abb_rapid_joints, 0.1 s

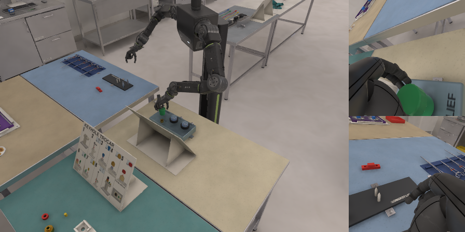R joints -2 80 -35 119 15 -34 108, 439 -331 221, 22 41 -88, 88 -47 0, 32, tips 13 8 104, 13 70 105, 5 37 62, -8 34 55, -18 33 50. L joints 13 54 -62 114 6 -47 56, 375 183 101, -1 0 -100, -95 31 1, 52, tips 13 -7 105, 20 -71 105, 5 -72 105, -8 -34 55, -18 -33 50. Torso joints 921. Base. Camera 799 1450 1154, -29 -71 -64, -92 39 -2
T_ROB_R: MoveAbsJ [-1.6,79.6,-35.0,118.9,14.6,-34.3,108.2], vmax, fine, tool0;
T_ROB_R: g_MoveTo 32.4;
T_ROB_R: Set_thumb [13.1,8.5,104.3];
T_ROB_R: Set_index [12.6,70.0,105.4];
T_ROB_R: Set_middle [5.4,36.8,62.0];
T_ROB_R: Set_ring [-8.1,34.2,55.2];
T_ROB_R: Set_little [-18.3,32.6,49.7];
T_ROB_L: MoveAbsJ [13.1,54.2,-62.0,114.3,6.1,-47.0,55.9], vmax, fine, tool0;
T_ROB_L: g_MoveTo 52.2;
T_ROB_L: Set_thumb [12.6,-6.7,104.6];
T_ROB_L: Set_index [19.6,-71.3,105.2];
T_ROB_L: Set_middle [4.8,-71.6,105.5];
T_ROB_L: Set_ring [-8.1,-33.9,55.1];
T_ROB_L: Set_little [-17.7,-32.6,50.2];
Set_torso [921.3];
Set_base [0.0,0.0,0.0];

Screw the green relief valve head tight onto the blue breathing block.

T_ROB_R: MoveAbsJ [-1.6,79.6,-35.1,118.9,14.6,-34.3,108.2], vmax, fine, tool0;
T_ROB_R: Set_thumb [13.1,8.1,104.4];
T_ROB_R: Set_index [12.6,70.6,105.4];
T_ROB_R: Set_middle [5.4,36.8,62.1];
T_ROB_R: Set_ring [-8.2,34.2,55.3];
T_ROB_R: Set_little [-18.1,32.9,49.2];
T_ROB_L: MoveAbsJ [4.4,43.0,-52.7,115.2,-7.8,-70.8,77.3], vmax, fine, tool0;
T_ROB_L: g_MoveTo 52.6;
T_ROB_L: Set_thumb [12.5,-6.6,104.6];
T_ROB_L: Set_index [19.6,-71.9,105.2];
T_ROB_L: Set_middle [4.8,-71.7,105.5];
T_ROB_L: Set_ring [-8.1,-33.9,54.8];
T_ROB_L: Set_little [-18.0,-33.1,49.7];
